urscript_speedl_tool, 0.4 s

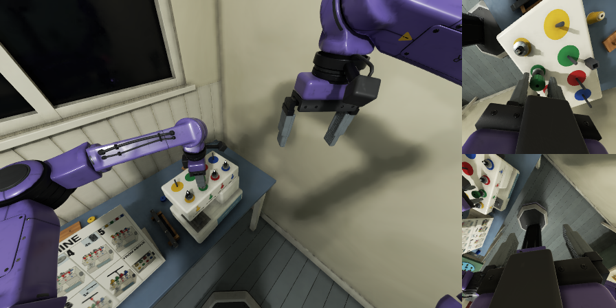R 160 198 261, 0 100 0, 100 0 3, 94. L -111 458 356, 0 100 0, -16 0 99, 40. Base. Camera 1465, 0 68 73, 100 0 0

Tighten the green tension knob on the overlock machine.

speedl(in_tool([0.000, 0.000, 0.000, 0.00, 0.00, 0.00]), a=5) # right
rq_move(0) # right
speedl(in_tool([0.000, -0.001, 0.000, 0.00, 0.00, -1.27]), a=5) # left
rq_move(145) # left
set_base([0.000, 0.000, 0.000])
